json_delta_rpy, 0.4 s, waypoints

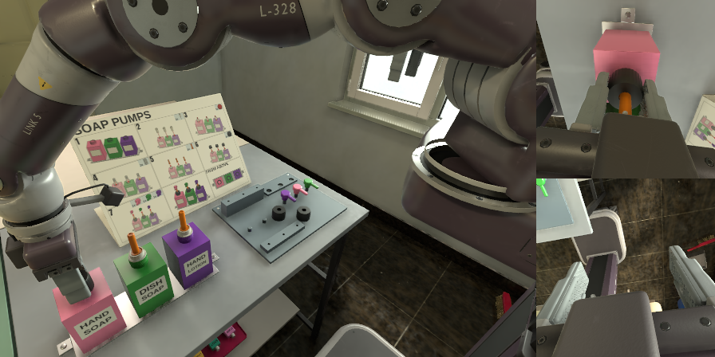R 348 -274 362, 0 -1 -100, 0 -100 1, 94. L 431 564 124, 0 0 -100, 99 -15 -1, 38. Base. Camera 35 536 519, 59 -59 -55, -68 -73 5

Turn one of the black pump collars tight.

{"right": {"position": {"x": 0.1, "y": 0.1, "z": 0.0}}, "left": {"position": {"x": 1.8, "y": 0.7, "z": -0.3}, "rotation": {"roll": -0.2, "pitch": 0.0, "yaw": -47.4}, "grip": 0.37}, "base": {"forward": -0.1, "left": 0.0, "turn_left": 0.0}}
